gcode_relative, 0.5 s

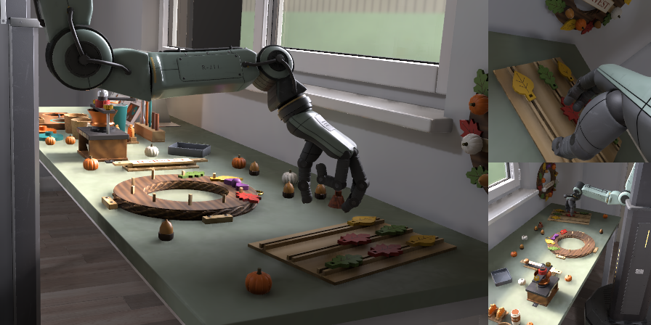R 386 438 80, -1 1 -100, 95 30 -1, 59, tips 19 17 149, 31 95 150, 8 95 150, -13 48 80. Base. Camera 1035 -559 380, -64 74 -20, 75 66 5

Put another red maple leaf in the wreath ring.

G91 G1 X101.0 Y-17.0 Z-9.4 A-0.1 B-0.1 C-24.2 S60.1
